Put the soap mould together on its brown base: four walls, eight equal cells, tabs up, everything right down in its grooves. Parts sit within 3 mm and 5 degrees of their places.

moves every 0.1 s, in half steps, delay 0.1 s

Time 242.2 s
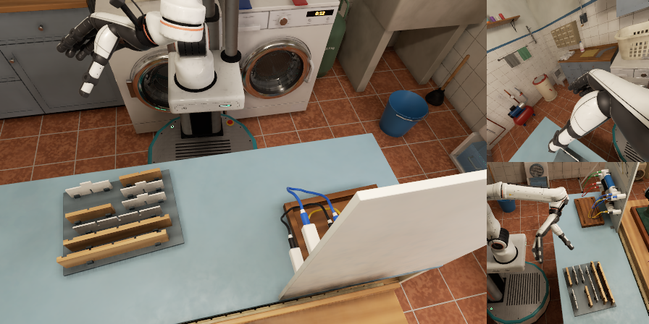C557 R410626395429557459450500587136t521485675i530648677m506649678r482650673l460647646e465584497

hold
Ri499500500m500497500
Ri497500500m500473498r500485502l500497502
Ri494500500m501438479r501441491l502469509
Ri493500499m502425446r502417458l509424494
Rm503448440r503433425l510416454
Rm502480460r502472437l506450436
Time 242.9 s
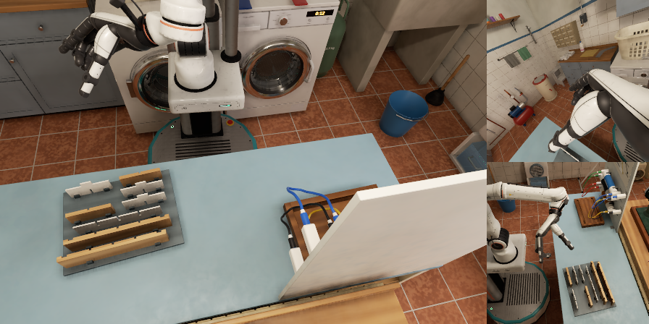C557 R410626395429557459450500587117t521484675i525648677m506597664r483604669l462623654e465584497

Rl501488453
Rm500499492r501500493l500502480
Rm500500494r500500497l501501494
R500504502l501500497
R500514500l501500498e500514500
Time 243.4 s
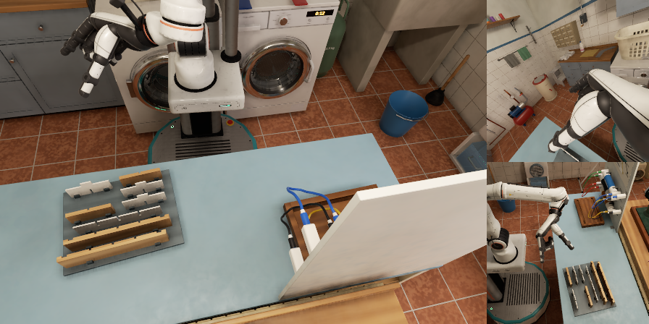C557 R410626395429557459450500587097t521484675i522643678m509562608r486557595l469555587e465584497

R498526500e500530500
R498538500e500540500
R500546502e500542500
R500550502e500542500
R500548500e500542500
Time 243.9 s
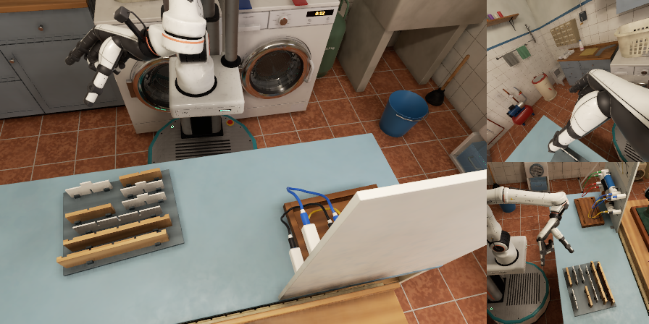C557 R410635395429557459450500587097t521484675i522643678m509562606r486557593l470555585e465592496

R500542500e500542500
R500538500e500540500
R498538502e500540500
R498540502e500540500
R500540502e500540500
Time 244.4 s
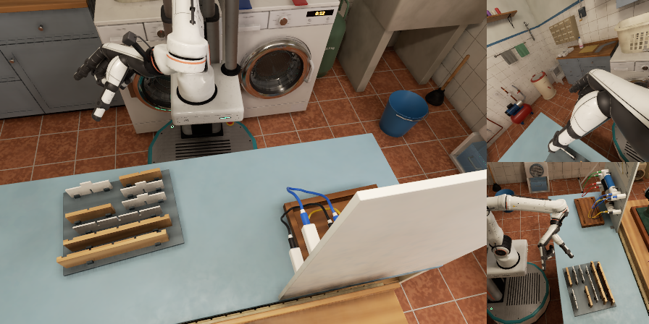C557 R410647395429557459450500587097t521484675i522643678m509562606r486557593l470555585e465604496

R500538500e500540500
R500536500e500540500
R500540500e500542500
R500536500e500542500
R500524502e500538502
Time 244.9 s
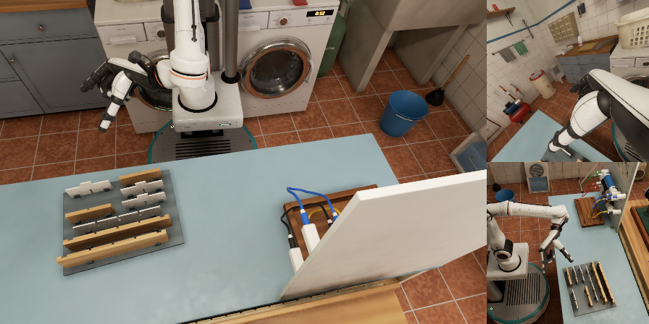C557 R410658395429557459450500587097t521484675i522643678m509562606r486557593l470555585e465615496

R498508502
hold
hold
hold
hold
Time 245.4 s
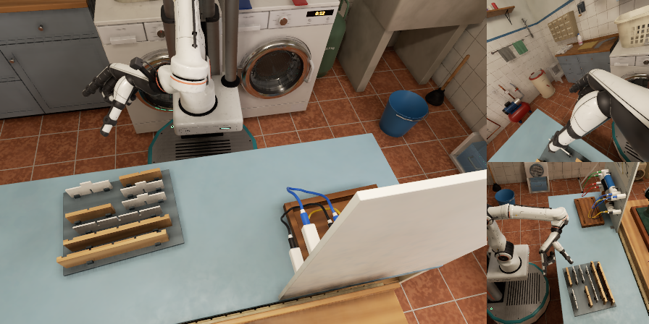C557 R410661395429557459450500587097t521484675i522643678m509562606r486557593l470555585e465619497

R510500498502496498500t500502501i500499500
R522502495504490494500t500507501i500494500
R540502492508482490500t500511501i500492499
R556504491515476487500t500513501i500492499
R565506489517470487500i500491500
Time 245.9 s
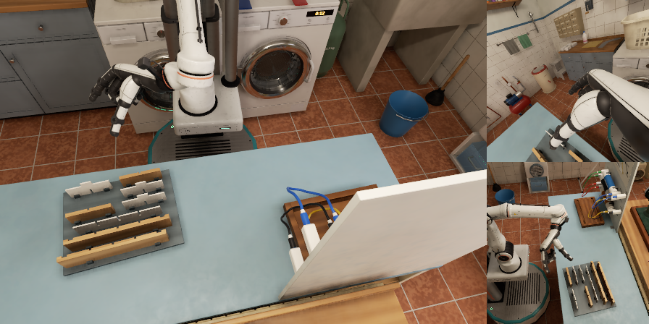C557 R415662393435562456444499583087t521490676i522635679m509562606r486557593l470555585e465620498

R567508487517470487500i500488500
R569508487519468487500t500504498i500488500
R567508485519468487500t500509500i500489500
R567508487521468487500t500511500i500488500
R569510487521468489500t500512500i500488500
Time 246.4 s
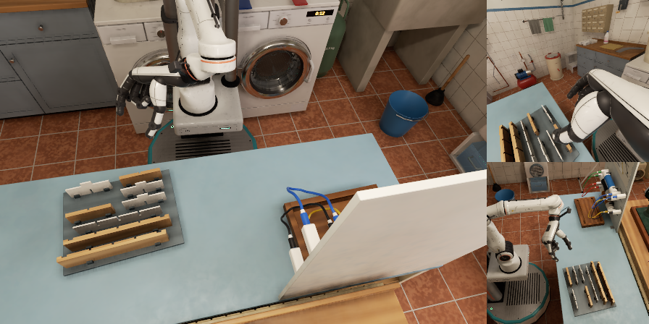C557 R435664389456576453423494563064t522504677i522618678m509562606r486557593l470555585e463620501

R569510487520468491500t500510500i500488500
R569510487520468491500t500510500i500488500
R569512487520470493500t500510500i500488500
R571512487522468493500t500510500i500488500
R569512487522468495500t499511500i499494500
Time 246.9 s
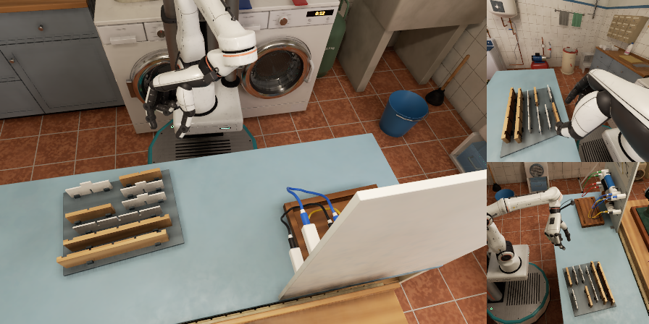C557 R455668386475588459408491537037t522522677i522598678m509562606r486557593l470555585e462620499

R569512487520468497500t500512500i500496500
R571514485522468497500t500512500i500498500
R571512485522468499500t500501499i500497499
R571514487522468501500t500506498i500491497m500500498r500501499l500501498
R571514489520468501500t500502500i499500500m500500499r500501500l500501500
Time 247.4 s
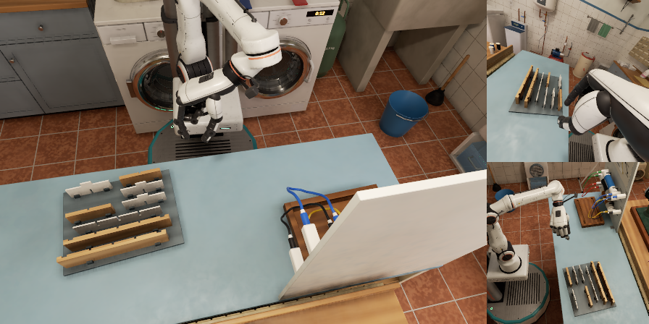C557 R476672383486596474401487507017t521537677i522590678m509562606r486557593l470555585e466619492

R571514487520468501500t500503501r500500501
R571514487520468503500t500502501m500500501
R571516489520468505500t500504499i500497499r500499500l501500500
R573516489520468507500t500503500i501501500m499500501
R573516487518468507500m499500500
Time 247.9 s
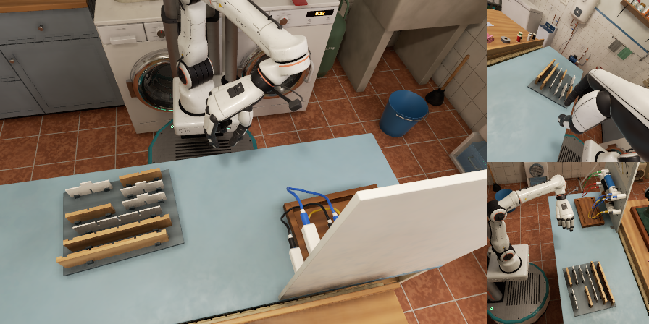C557 R498677380487599492405485471011t522542676i522588678m509562605r486557594l470556585e472620483

R573518487516468509500r500501500
R571518489516468509500
R571518489516468511500
R571518489516468511500
R570520491515468513500
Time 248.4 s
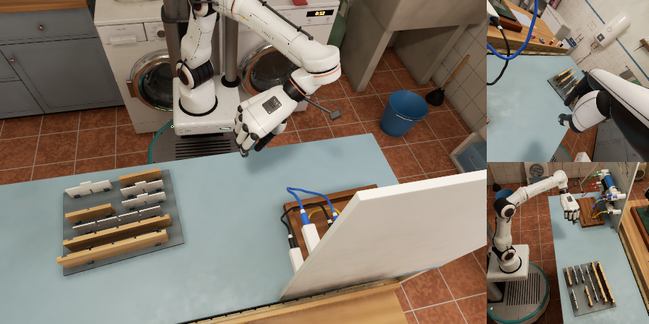C557 R517682377476597504420483442012t522543677i523590678m508562606r486557594l470556585e483623474

R572520491513468513500
R571522489511468513500
R569522489511468515500
R568522491509468514500m499500500
R570524493507468516500
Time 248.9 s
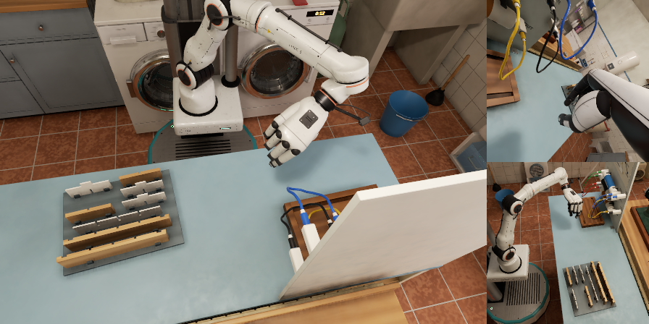C557 R535687375462592508441483421012t522543677i523590678m508562606r486557594l470556585e496629467

R570526491507468516500
R570528491507468516500m499500500
R568528491505468516500i501500500
R568528493503466516500m499500500
R566530493503466518500m499500500
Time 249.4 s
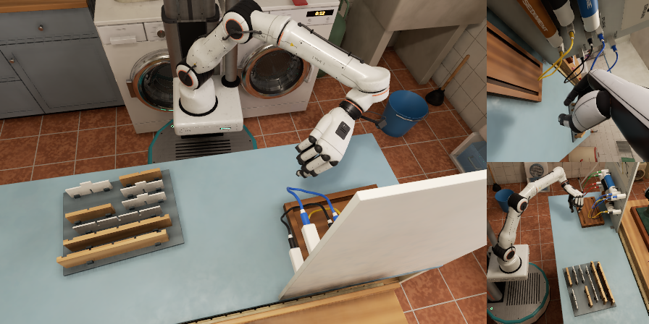C557 R555694371444583500474482405012t522543677i524589678m507562606r486557594l470556585e509636463

R566534493501468518500i501501500
R566538491501468518500i501501500m499499499
R564544493499468518500i500501500m499499499
R562550493497468516500m499500500
R552554492497472514500i500501500m499500500
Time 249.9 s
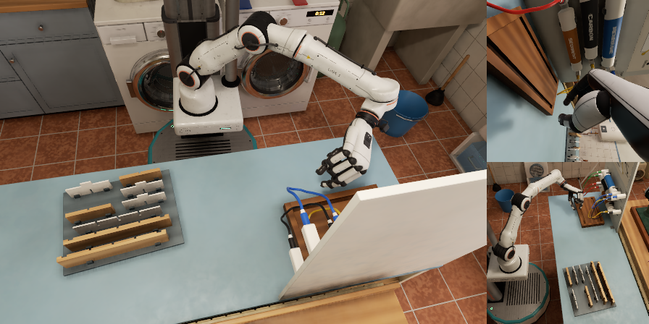C557 R572703369432572485504483402011t522543677i525589678m506562606r486557594l470556585e520645462

R540556494498476510500m498500500
R522544497498486504500
R506528498498494500500i501501500
R498512500m498500500
hold
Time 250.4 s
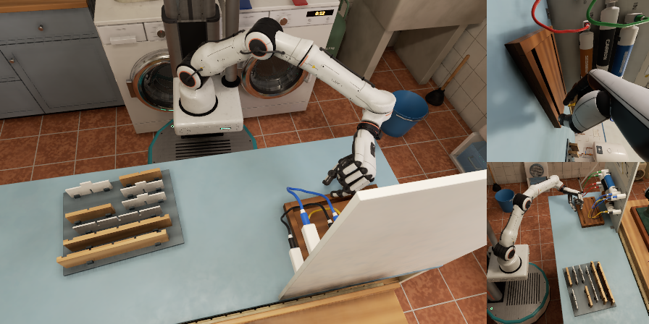C557 R581716366430565472522483404011t522543677i527589678m504562606r486557594l470556585e525650462

hold
Ri501502501m498499500
hold
R498498500i501501500m498500499
Rm498500499
Ri500501500
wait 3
